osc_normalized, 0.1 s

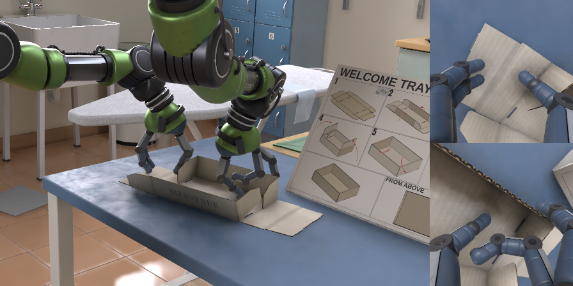R 573 -66 23, 24 -15 -96, 66 -70 27, 20, tips 0 -22 144, 12 52 147, -12 -22 98. L 544 149 26, 9 10 -99, 51 -86 -4, 45, tips 0 32 145, 12 -30 147, -12 -30 147. Base. Camera -460 -764 504, 76 58 -30, 62 -78 5

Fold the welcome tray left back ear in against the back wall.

[0.000, 0.000, 0.000, 0.000, 0.000, 0.000, 0.54, 0.000, -0.015, 0.006, 0.000, 0.000, 0.000, 0.000, 0.000, 0.000, 0.021, -0.070, 0.003, 0.024, -0.027, -0.122, 0.28, 0.000, 0.000, 0.000, 0.000, 0.000, 0.000, 0.000, 0.000, 0.000, 0.000, 0.000, 0.000]
